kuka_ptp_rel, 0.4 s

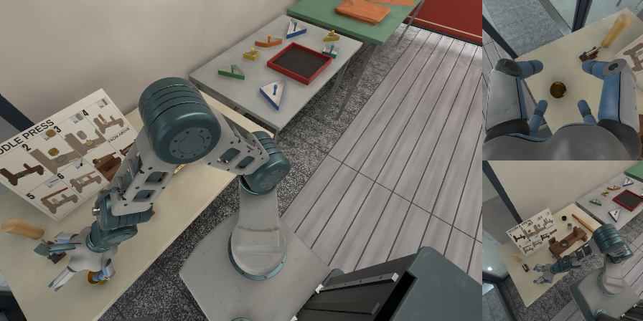R joints 43 -119 28 119 8 -10 141, 349 382 152, 29 63 -72, 48 -75 -46, 99, tips 0 -59 157, 59 0 158, 0 59 158, -59 0 158. Torso joints 592. Base. Camera -8 117 791, 41 -36 -83, -66 -75 0

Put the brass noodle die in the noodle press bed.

PTP_REL {A1 -3.24, A2 1.61, A3 10.75, A4 -4.78, A5 1.18, A6 -5.54, A7 4.81}
GRIP(100.0)
